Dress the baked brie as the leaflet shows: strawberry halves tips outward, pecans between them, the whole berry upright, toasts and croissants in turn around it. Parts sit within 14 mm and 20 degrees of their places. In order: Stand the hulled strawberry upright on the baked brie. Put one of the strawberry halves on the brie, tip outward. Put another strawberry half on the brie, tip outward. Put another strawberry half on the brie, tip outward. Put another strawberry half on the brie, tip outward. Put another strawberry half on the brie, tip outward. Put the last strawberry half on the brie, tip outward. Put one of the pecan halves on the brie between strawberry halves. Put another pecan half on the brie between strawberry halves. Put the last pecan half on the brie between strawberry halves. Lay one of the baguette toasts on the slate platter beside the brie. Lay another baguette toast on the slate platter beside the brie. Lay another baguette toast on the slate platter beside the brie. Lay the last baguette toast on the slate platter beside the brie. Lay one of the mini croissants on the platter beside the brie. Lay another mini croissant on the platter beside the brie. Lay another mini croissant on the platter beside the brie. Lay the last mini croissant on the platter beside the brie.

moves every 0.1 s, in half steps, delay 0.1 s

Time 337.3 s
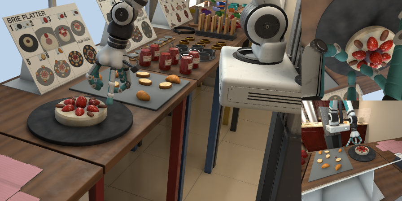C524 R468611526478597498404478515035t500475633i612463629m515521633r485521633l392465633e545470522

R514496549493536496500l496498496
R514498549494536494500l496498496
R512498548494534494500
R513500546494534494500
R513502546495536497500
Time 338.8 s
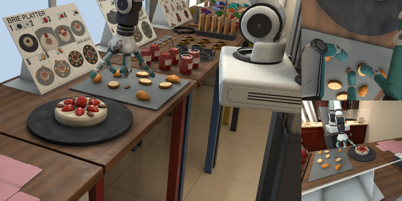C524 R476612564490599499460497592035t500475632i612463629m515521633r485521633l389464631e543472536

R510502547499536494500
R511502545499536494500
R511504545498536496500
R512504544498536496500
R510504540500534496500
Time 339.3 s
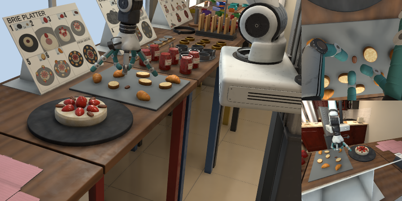C524 R479613576494600499492500600035t500475632i612463629m515521633r485521633l389464631e542475542

R509506534500534496500
R508506529500536496500
R507506523500536496500
R506508516500534496500
R505508510500532496500
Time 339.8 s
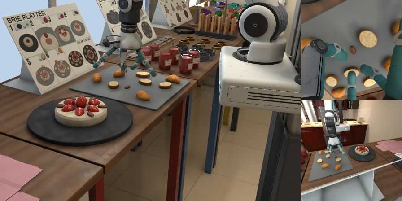C524 R481615585498600500525501597035t500475632i612463629m515521633r485521633l389464631e540477546

R504504505499520497500
R502502501500508500500
hold
hold
hold
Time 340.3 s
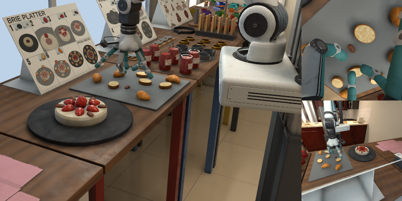C524 R481616586500600500540500592035t500475632i612463629m515521633r485521633l389464631e539479548

hold
R501498498
R502498497
hold
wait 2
R501516498
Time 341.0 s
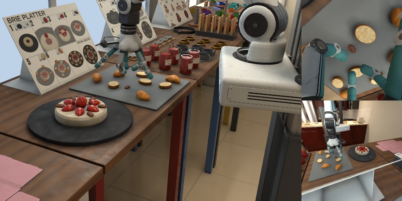C524 R481616586500600500540500592035t500475632i612463629m515521633r485521633l389464631e539478547

R501534498
R502550501
R502558501
R503554499500502500500
R503540499
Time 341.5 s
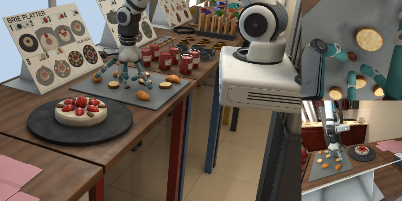C524 R481628586500600500540500592035t500475632i612463629m515521633r485521633l389464631e534484551

R503526499
R503516499
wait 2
Rt500501500m500499500r501499500
Rt500505500m498496500r503496500
hold
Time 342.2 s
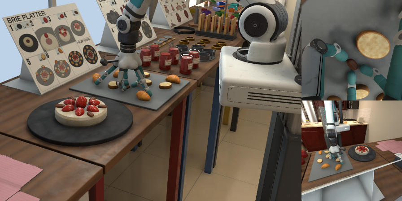C524 R482633586500600500541500591034t500475632i612463629m514521632r485520632l389464631e530487553

Rt500504500m497496500r503496500
Rt500504500m497496500r503496500
Rt500504500r503496500
Rt500504500m497496500r503496500
Rt500500499m499499499r501499499l499499499
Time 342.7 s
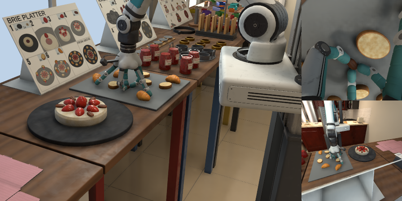C524 R482633586500600500541500591022t500481633i612463629m511515633r489515633l389464631e530487553

Rt500500498i496501503l501500500
Ri495502504l502501501
Rt500501499i494502505l502501502
Rl505502504
hold
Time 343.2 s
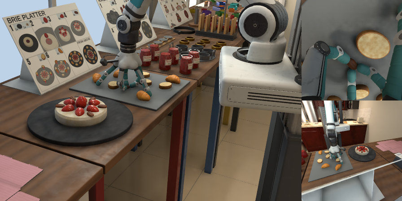C524 R481633586500600500541500591022t500481632i608465633m511515632r489515632l390464632e530487553

Ri496501503l504501503
R502482501l504501503
R499462497
R494436487503498499500
R490420472507498497500
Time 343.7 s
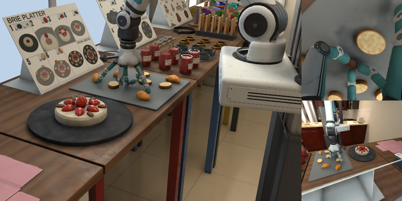C524 R481628585500600500541500591022t500481632i605466636m511515632r489515632l396466636e532485552

R479426448507498497500
R468442427507498497500
R461462416505498496500
R457478411505498496500
R458488409505498496500
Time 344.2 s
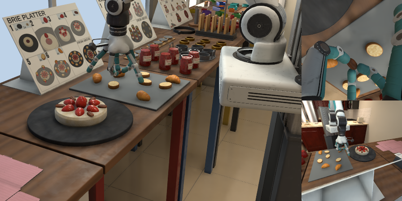C524 R473613568503600506539493592022t500481632i604466636m511515632r489515632l396466637e537477539

R460490408507498497500
R460492408507498497500
R458492406504498498500
R457494408504498498500
R458492409504498498500
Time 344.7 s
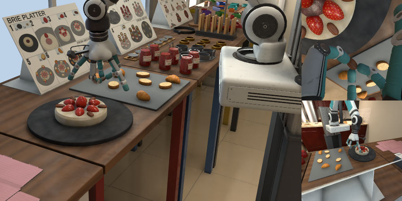C524 R462611543506599512537486592022t500481632i604466636m511515632r489515632l396466637e532478527

R460492408505498496500
R460492408505498496500
R457494408506498499500
R457494411506498499500
R461498413504498498500
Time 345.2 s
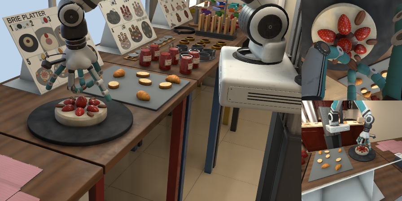C524 R450609518508598518535480592022t500481632i604466636m511515632r489515632l396466637e524483515

R465502421505498496500
R474506441505498496500
R483510460504498498500
R493508481
hold
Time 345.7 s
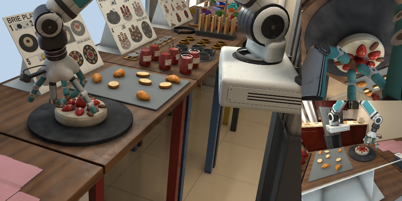C524 R442611501511597523532474591022t500481632i604466636m511515632r489515632l396466637e517491505

hold
hold
R502498501
hold
R501498503
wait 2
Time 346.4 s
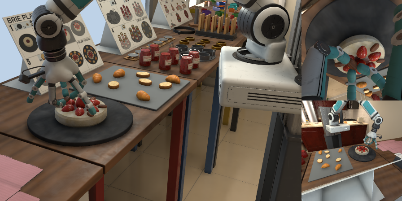C524 R442611501511597523532475591022t500481632i604466636m511515632r489515632l396466637e517492505

hold
R503518502
R505538503
R504544505
R501534503
R502522501
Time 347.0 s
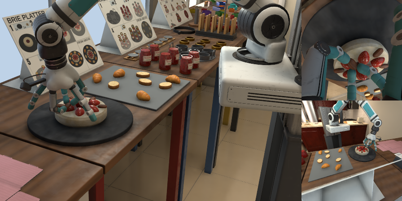C524 R442618502511597523532475591022t500481632i604466636m511515632r489515632l396466637e514495504

R502512501m500499499r500499499
R503506502t500501500m500499500
Rt500499500m500501500r500501500
Rm500501500r500501500
Rt500498500m501501500r499501500
